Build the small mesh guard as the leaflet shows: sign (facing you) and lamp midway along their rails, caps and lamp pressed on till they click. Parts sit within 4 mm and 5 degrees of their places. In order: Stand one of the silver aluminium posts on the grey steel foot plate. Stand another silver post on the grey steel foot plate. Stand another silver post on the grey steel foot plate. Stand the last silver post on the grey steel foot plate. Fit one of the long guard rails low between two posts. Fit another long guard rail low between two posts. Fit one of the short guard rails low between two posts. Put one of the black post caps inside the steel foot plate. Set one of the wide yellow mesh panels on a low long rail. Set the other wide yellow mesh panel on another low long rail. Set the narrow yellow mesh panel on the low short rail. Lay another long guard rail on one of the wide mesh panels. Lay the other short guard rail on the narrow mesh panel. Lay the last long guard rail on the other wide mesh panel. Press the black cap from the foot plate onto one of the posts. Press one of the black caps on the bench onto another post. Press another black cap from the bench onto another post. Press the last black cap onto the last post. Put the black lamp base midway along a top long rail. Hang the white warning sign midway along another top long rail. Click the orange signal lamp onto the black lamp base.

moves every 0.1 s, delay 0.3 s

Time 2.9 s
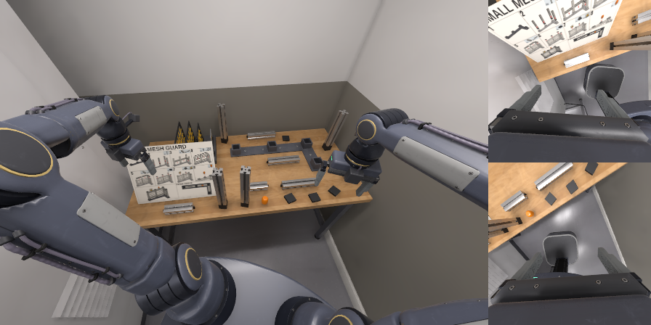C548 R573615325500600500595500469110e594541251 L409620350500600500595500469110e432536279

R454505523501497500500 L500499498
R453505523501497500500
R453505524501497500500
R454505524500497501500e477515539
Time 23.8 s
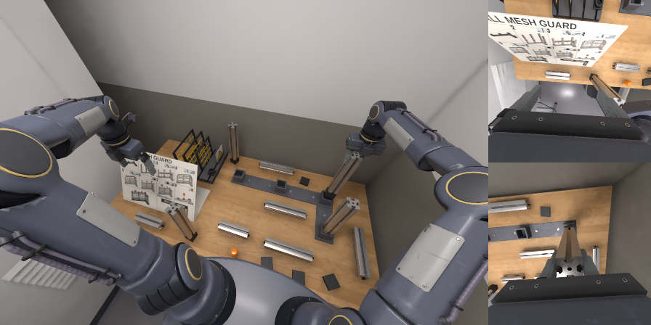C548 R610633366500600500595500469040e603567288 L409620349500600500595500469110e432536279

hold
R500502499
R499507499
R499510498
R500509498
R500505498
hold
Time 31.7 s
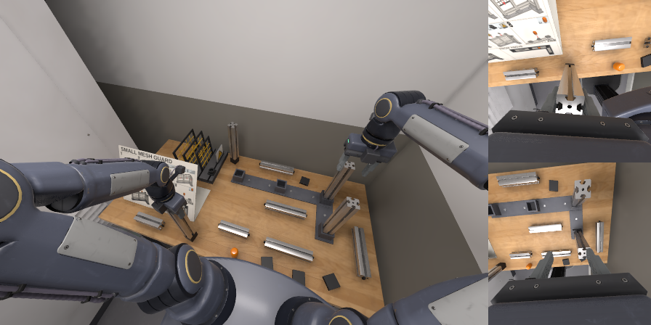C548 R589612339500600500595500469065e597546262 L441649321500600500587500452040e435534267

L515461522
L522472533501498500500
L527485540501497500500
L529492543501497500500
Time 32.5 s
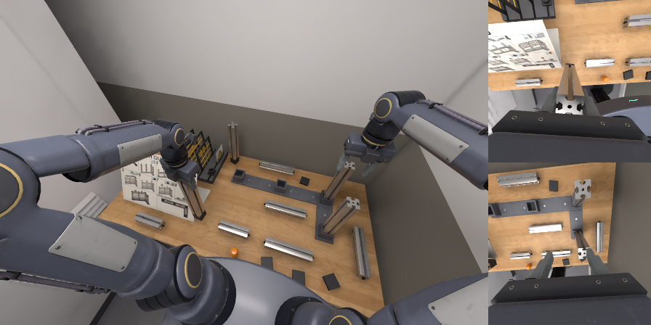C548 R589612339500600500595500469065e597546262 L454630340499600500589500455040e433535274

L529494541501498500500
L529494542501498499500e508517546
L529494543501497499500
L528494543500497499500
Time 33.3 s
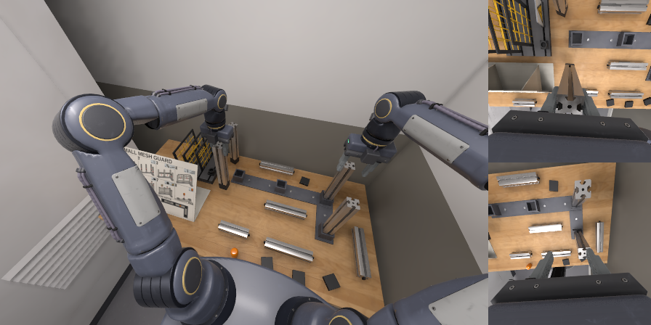C548 R589612339500600500595500469065e597545261 L479626378500600499593500463040e439548314

L525505537501498499500
L515514522501499500500
L505519508
L499512500
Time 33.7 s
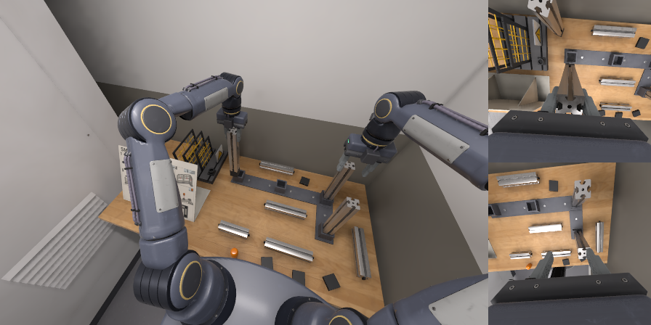C548 R589612339500600500595500469065e597545261 L492625396500600499595500468040e452559330

hold
hold
hold
L500498499
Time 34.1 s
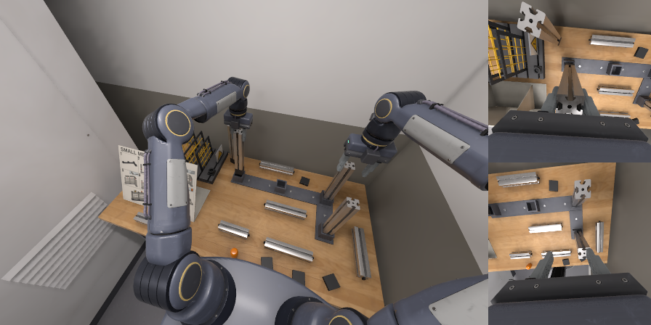C548 R589612339500600500595500469065e597545261 L496633403500600500595500468040e457565335

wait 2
L498501500
L497503500501499500500
L497506500
L498506499
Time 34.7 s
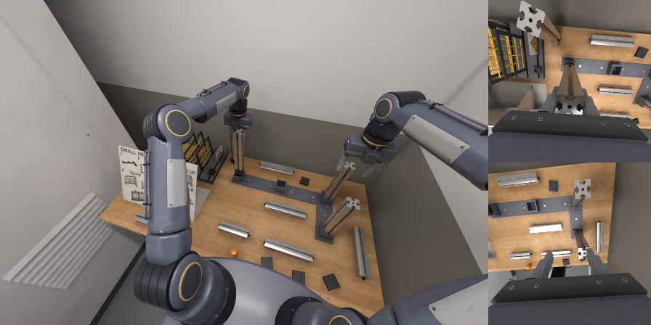C548 R589612339500600500595500469065e597545261 L496633403500600500595500468040e457565335

L500507499
L500506499
L500503498
L500500499
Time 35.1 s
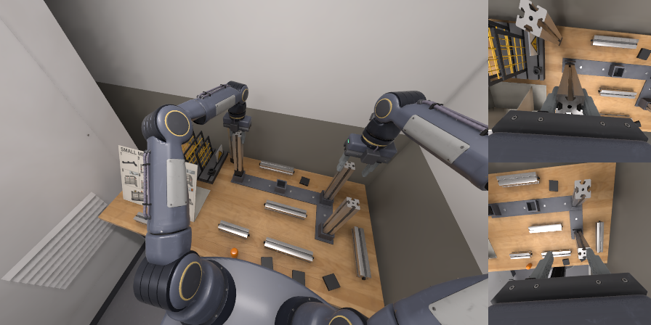C548 R589612339500600500595500469065e597545261 L495636403500600501595500469040e456565336

hold
hold
L500506499
L500513499
L499516499
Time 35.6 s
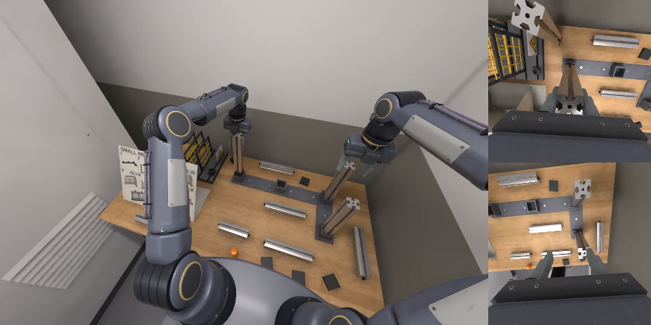C548 R589612339500600500595500469065e597545261 L495638403500600500595500469040e456566336

L499513499
L499511499
L500508499
hold
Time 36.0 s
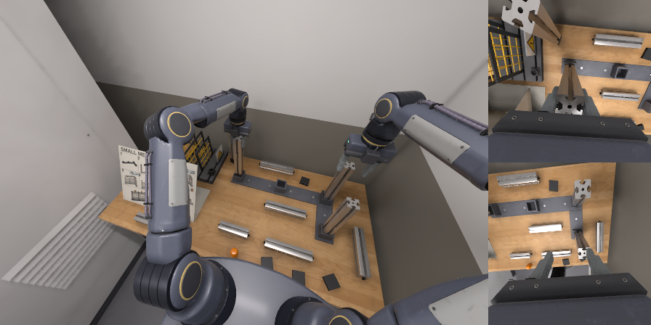C548 R589612339500600500595500469065e597545261 L495644403500600500595500469040e456567337

L500500499
hold
hold
L500501499500500500525
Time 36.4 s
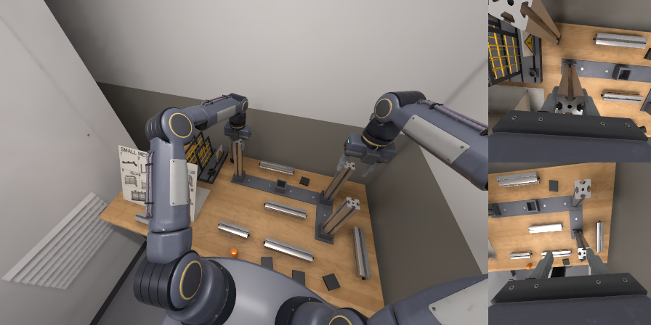C548 R589612339500600500595500469065e597545261 L495647403500600500595500469040e456569338

hold
hold
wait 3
L499499498
hold
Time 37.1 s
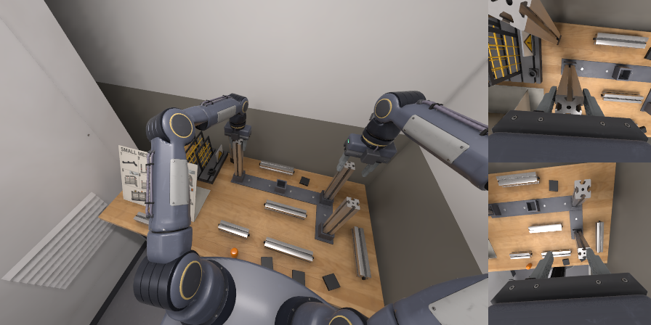C548 R589613339500600500595500469065e597545261 L495648404500600500595500469057e456569338

hold
hold
L500482499e498498499
L500464500501500500510
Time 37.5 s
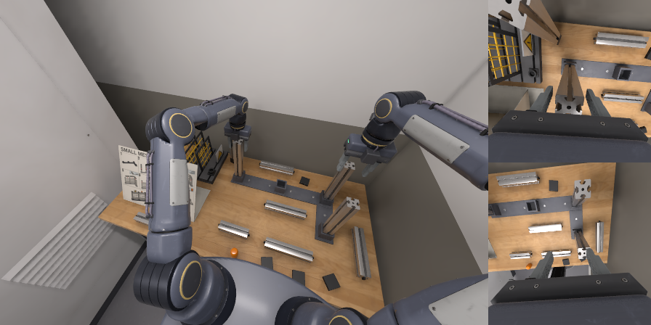C548 R589612339500600500595500469065e597545261 L495648403500600500595500469065e456569338

L499454503502501499500
L499454507503502498500
L496468520507506497500
L494485531511509495500
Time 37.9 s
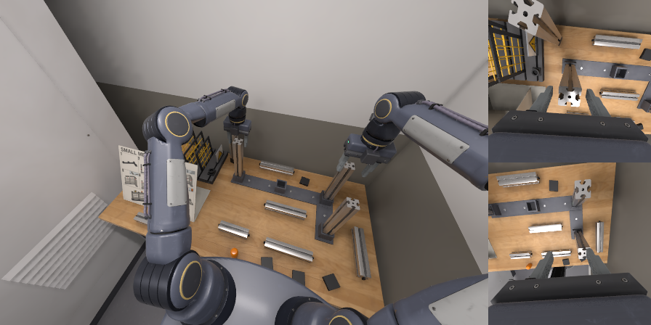C548 R589613339500600500595500469065e597545261 L495638404500600501595500469065e455567337

L493495536513510494500
L492495537514510494500
L493494536514510493500
L494495536514510492500
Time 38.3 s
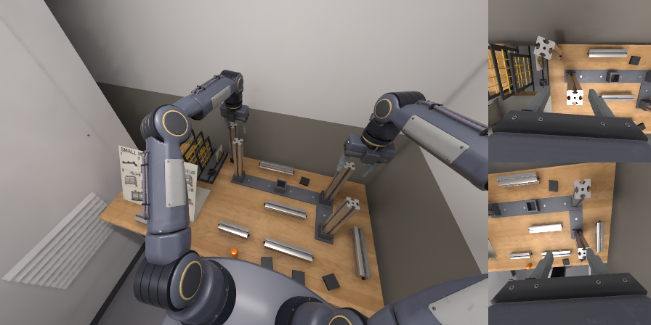C548 R589613339500600500595500469065e597545261 L493627414507599513592499460075e455566336

L494497536513511492500
L494501533512510493500
L497511520508506495500
L499519508504502498500
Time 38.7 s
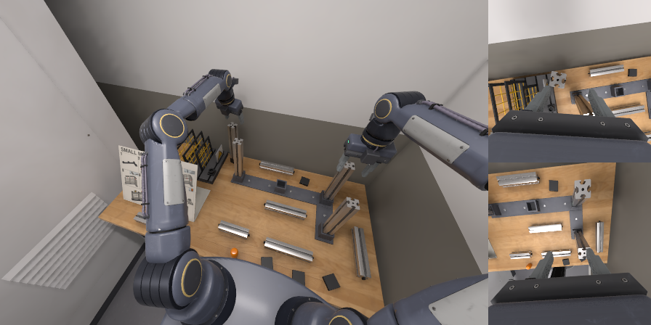C548 R589613339500600500595500469065e597545261 L491625431521593530584499446075e451570339

L500514501
L500504499501500500500
L500499498
hold
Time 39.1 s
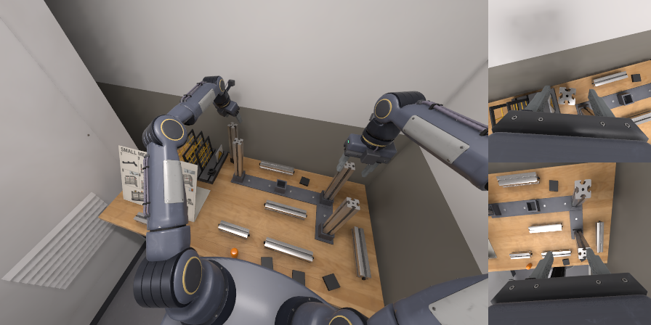C548 R589613339500600500595500469065e597545261 L490631438528589537579500439075e448577342

hold
L499512499500501500500
L498525500
L498531500
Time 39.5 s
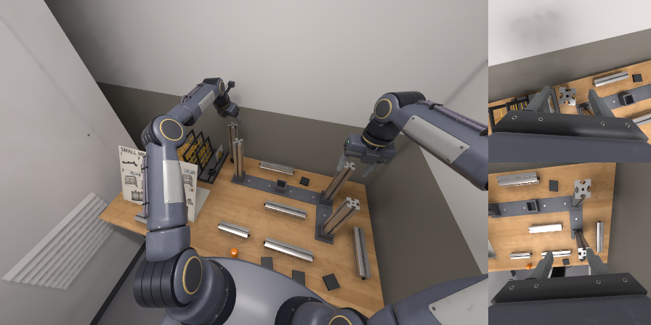C548 R589613339500600500595500469065e597545261 L490631439529588537579500439075e448577342

L499529499
L499525499e496514505
L500518499
L500511498
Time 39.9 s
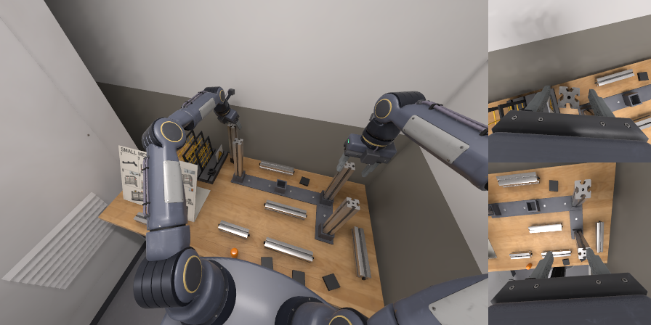C548 R589613339500600500595500469065e597545261 L489642439529588537579500438075e447580343

hold
hold
L500498499500500500460
L500499499500500500460
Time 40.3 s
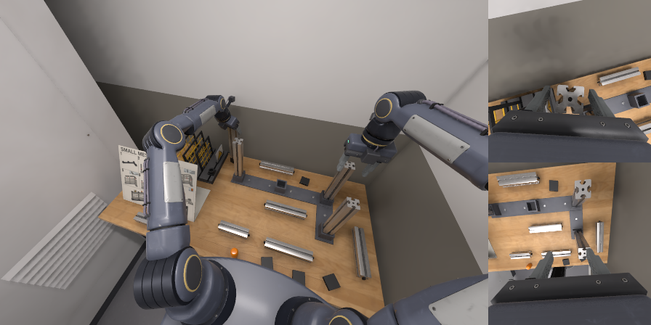C548 R589612339500600500595500469065e597545261 L489648439529588537579500438075e445584344

L500499499500500500460
hold
hold
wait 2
L500499498500500500460
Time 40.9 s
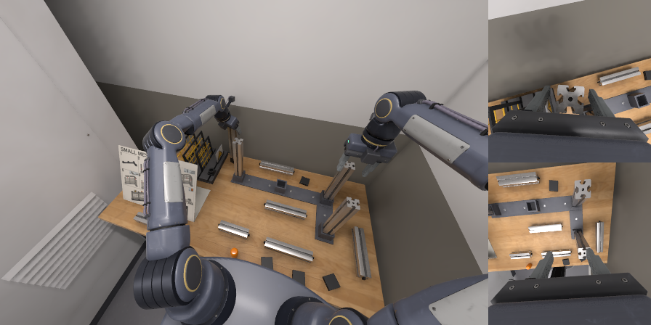C548 R589612339500600500595500469065e597545261 L489648439529588537579500438075e445584344

L500499498500500500460
L500499499500500500460
hold
hold
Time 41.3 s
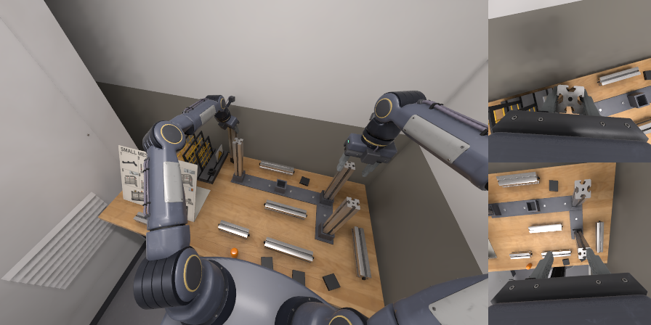C548 R589612339500600500595500469065e597545261 L489648439529588537579500438040e445584344

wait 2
L502482497
L507467493500499500500
L521465483501497500500
L533475471501495500500
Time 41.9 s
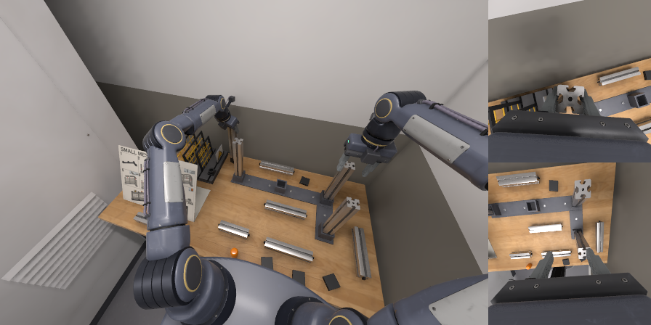C548 R589612339500600500595500469065e597545261 L489648439529588537579500438040e445584344

L540482466500494500500
L540487466500494500500
L541489466500494499500
L541488466500493500500
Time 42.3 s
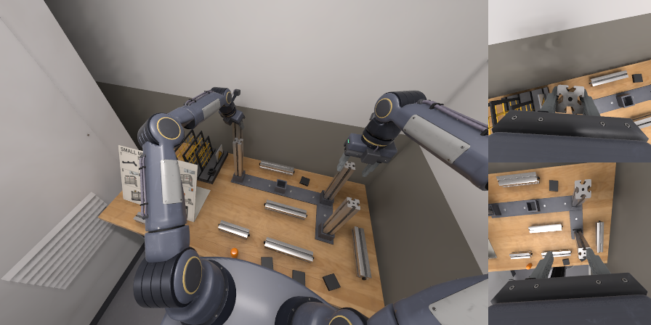C548 R589612339500600500595500469065e597545261 L497637432527588538581500442040e448573339

L541488465500493500500
L541488465500494500500e522486489
L541488466499494500500
L540489466499494500500
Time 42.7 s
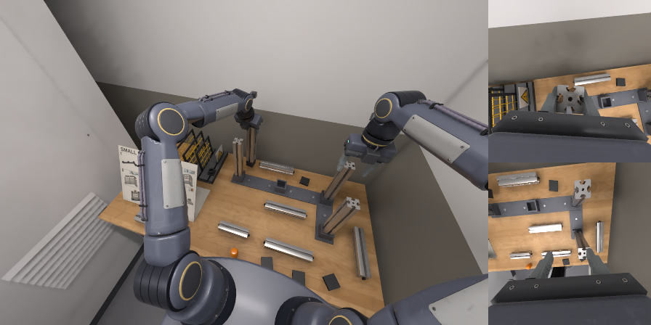C548 R589612339500600500595500469065e597545261 L515632417523588541587500450040e456561332

L540489466500494499500
L540489465501494499500
L539493466500494500500
L537500469500494500500
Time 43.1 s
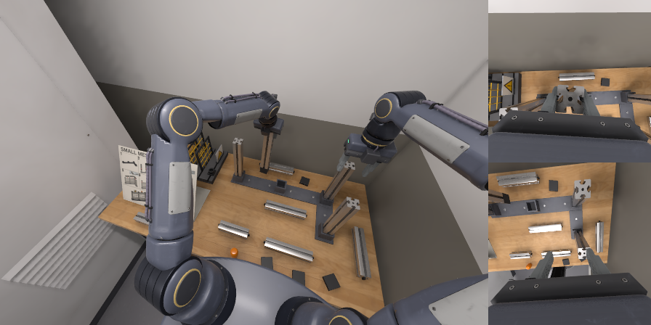C548 R589612339500600500595500469065e597545261 L534628403519589542591500459040e466555327

L524511480500496500500
L509519491
L500514498
hold
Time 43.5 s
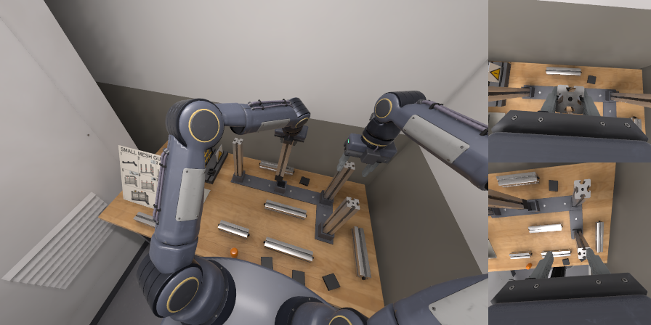C548 R589612339500600500595500469065e597545261 L551626389515588544595500468040e479553321

hold
hold
L499498499
hold
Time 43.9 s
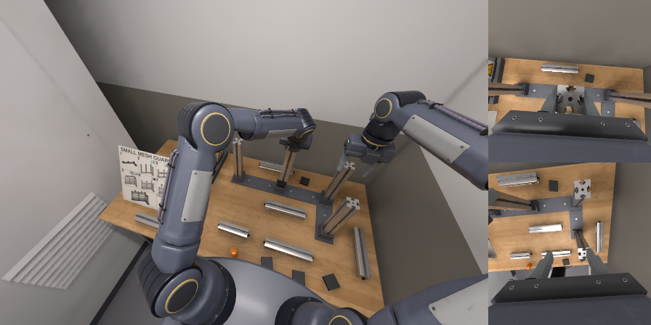C548 R589612339500600500595500469065e597545261 L554632387514588544595500469040e482554321

hold
L497501499501499500500
L496503500
L497505500
L498506499
L498507499500500499500
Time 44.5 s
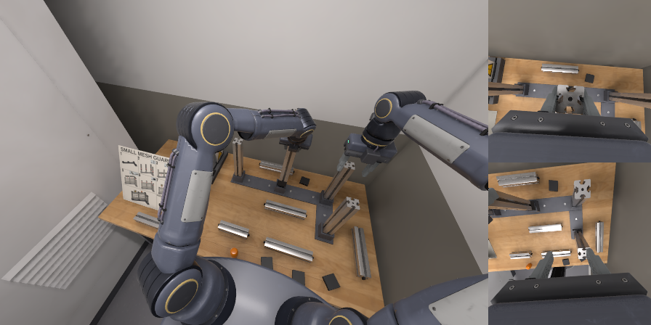C548 R589612339500600500595500469065e597545261 L553632387514588545595500469040e482554321

L499506499
L499503499
hold
hold
